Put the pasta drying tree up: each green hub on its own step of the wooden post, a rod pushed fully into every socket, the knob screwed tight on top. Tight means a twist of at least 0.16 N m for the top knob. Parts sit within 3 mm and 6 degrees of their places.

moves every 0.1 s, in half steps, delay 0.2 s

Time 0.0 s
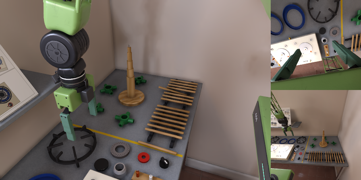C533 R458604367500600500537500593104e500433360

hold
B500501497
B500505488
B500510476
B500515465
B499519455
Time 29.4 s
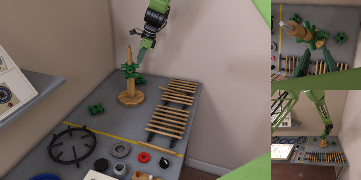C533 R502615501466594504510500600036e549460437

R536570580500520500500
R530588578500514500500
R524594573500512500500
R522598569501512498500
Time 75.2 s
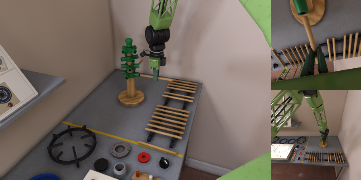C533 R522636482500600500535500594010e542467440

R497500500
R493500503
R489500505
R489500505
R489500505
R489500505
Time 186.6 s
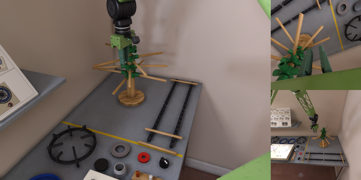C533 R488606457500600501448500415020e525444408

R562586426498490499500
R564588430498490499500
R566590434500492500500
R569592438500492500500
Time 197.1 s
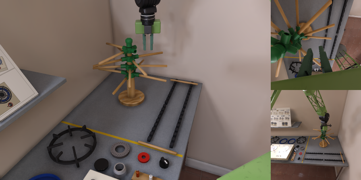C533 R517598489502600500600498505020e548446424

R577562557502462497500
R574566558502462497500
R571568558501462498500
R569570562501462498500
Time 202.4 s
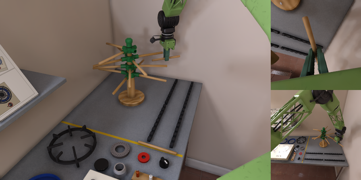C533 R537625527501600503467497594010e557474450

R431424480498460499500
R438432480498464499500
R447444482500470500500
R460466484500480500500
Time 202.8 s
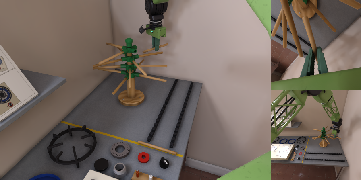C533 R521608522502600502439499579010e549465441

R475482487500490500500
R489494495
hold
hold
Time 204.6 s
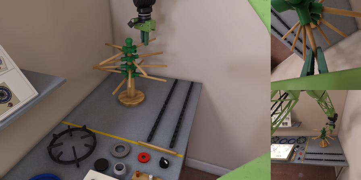C533 R509602515501600501429500570010e544461436

R491502491
R491500491
R495500494
R497500498
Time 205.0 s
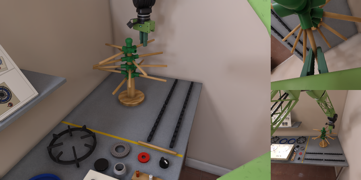C533 R507602513499600500428500570010e543461436

R497500498
hold
hold
R500500500
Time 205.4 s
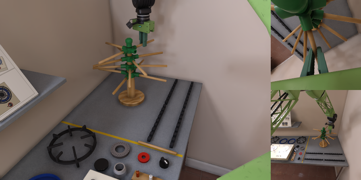C533 R507602513499600500428500570010e543461435

hold
hold
hold
R500500500
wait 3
R500500500500500500511
hold
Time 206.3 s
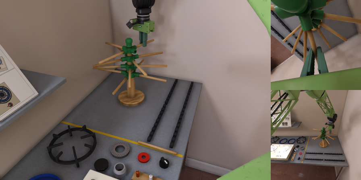C533 R507602513499600500428500570010e543461436

hold
hold
R500496500
R498480499
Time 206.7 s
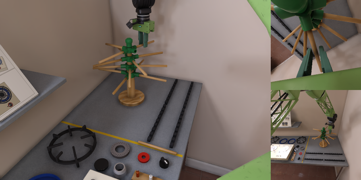C533 R507602513499600500428500570021e543461436

R499466492500502500500
R507462473500510500500
R516468453500518500500
R525474427500528500500
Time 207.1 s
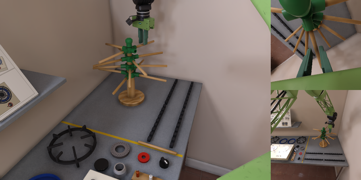C533 R507596510499600500431500572021e544456432

R529482405498538499500
R529494390498540499500
R528510388500540500500
R523528389500538500500
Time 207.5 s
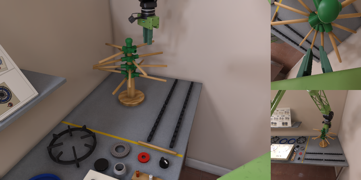C533 R514593491499600500452500588021e548444421

R518544392498534499500
R512560398498530499500
R508568400498528499500
R504576405498526499500
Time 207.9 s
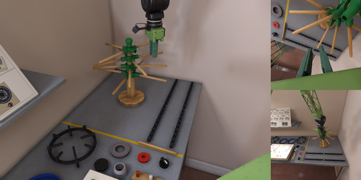C533 R518602467499600501477499597021e546439415

R501580410498524499500
R498584410498524499500
R497584412500524500500
R497584414500522500500
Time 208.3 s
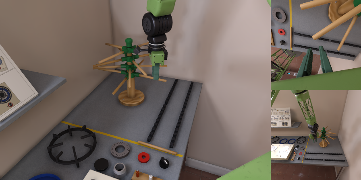C533 R519620446500600500497500600021e536446417

R499582416499522502500
R497582414499524502500
R497582412500526500500
R496582409498526499500
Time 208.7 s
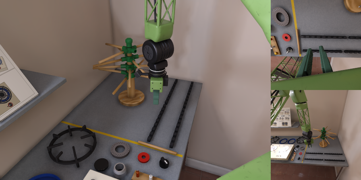C533 R518639427500600500515500599021e522460422

R498580410498528499500
R500570421500526500500
R501558437500520500500
R501544461499512502500
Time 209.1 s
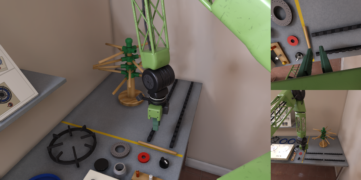C533 R518656407500600500535500594021e503479424

R502532484
R501518496
R498506499500500500500
hold
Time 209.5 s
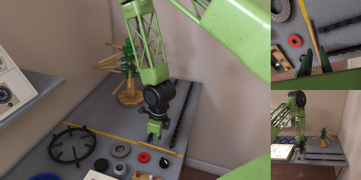C533 R518664402500600500540500592021e497489425

hold
R502514501
R502530501
R500536500
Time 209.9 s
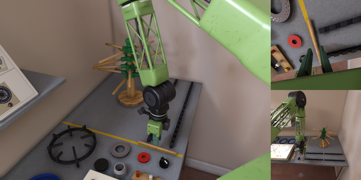C533 R518665402500600500540500592021e497491426

R500532500
R501528498
R500522500
R500512500
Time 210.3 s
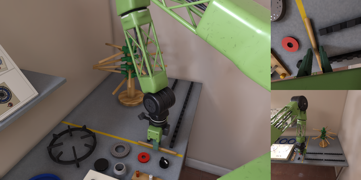C533 R518672402500600500540500592021e494499429

hold
hold
hold
R500500500500500500478
hold
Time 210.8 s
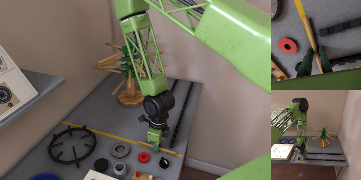C533 R518674402500600500540500592021e494501429

hold
hold
hold
hold
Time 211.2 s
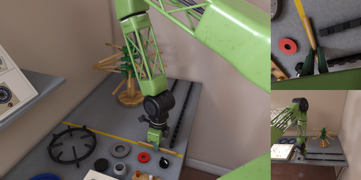C533 R518674402500600500540500592011e494501429

R500488500
R500468500
R500456507500502500500
R500456520500504500500
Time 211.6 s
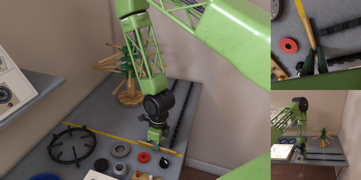C533 R518671402500600500540500592010e495497428

R501450543500506500500
R502434566500508500500
R506422581500512500500
R507418586498514499500
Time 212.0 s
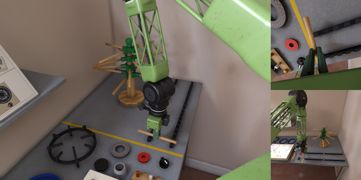C533 R518658411500600500544500590010e505481427

R511418589500514497500
R515418589501516498500
R516420588500518500500
R517424583500518500500
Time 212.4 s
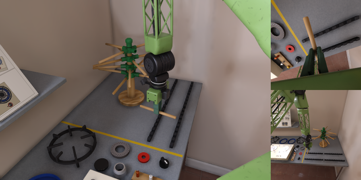C533 R521640431500600500555500584010e524461425

R518424582501518498500
R515420582500518497500
R505414582498516499500
R483414579498512499500
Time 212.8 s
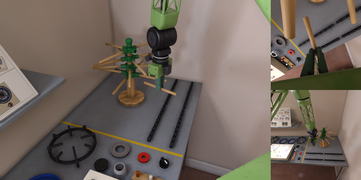C533 R524622450501600499566500575010e539448421

R468418573498506496500
R459428564
R462444554500500497500
R471468538
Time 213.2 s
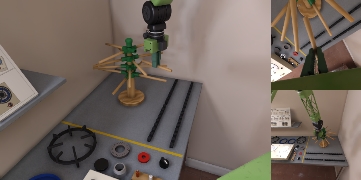C533 R518604466503600497570500571010e544441416

R479486522
R491496509
hold
hold
